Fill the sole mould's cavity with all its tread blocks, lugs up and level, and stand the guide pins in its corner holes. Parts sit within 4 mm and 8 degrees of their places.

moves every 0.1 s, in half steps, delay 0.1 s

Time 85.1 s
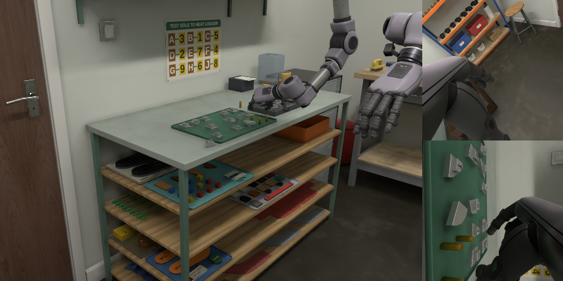C521 R549620661492566574401485502032t515514624i523578625m505544574r489540566l473538559e634549663 L587569447500600500583500555096t515512623i526395624m505394625r484394622l460398603e662536518

R482504457501440502500
R483508465501446502500
R485514470501456502500
R488520476501464502500
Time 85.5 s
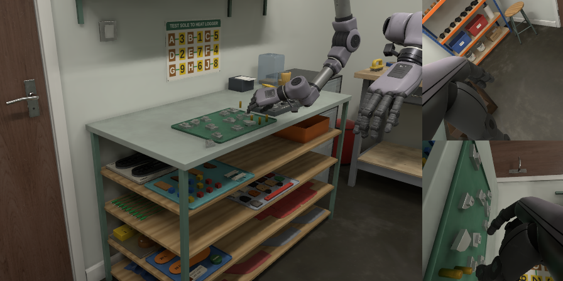C521 R544621652462564567408486462032t515514624i523578625m505544574r489540566l473538559e638547669 L587569447500600500583500555096t515512623i526395624m505394625r484394622l460398603e662536518

R491526487498478501500
R496528495
R500518500
R501506502500498500500
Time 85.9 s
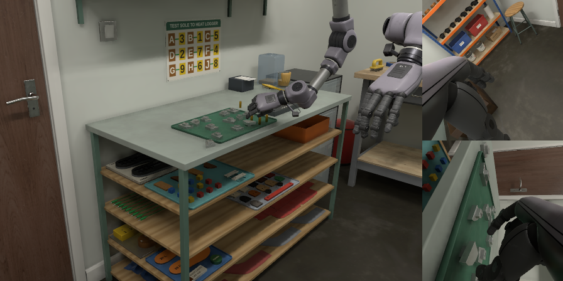C521 R542626649454564561414485451032t515514624i523578625m505544574r489540566l473538559e636548672 L587569447500600500583500555096t515512623i526395624m505394625r484394622l460398603e662536518

hold
R498500501
hold
hold
R495516504
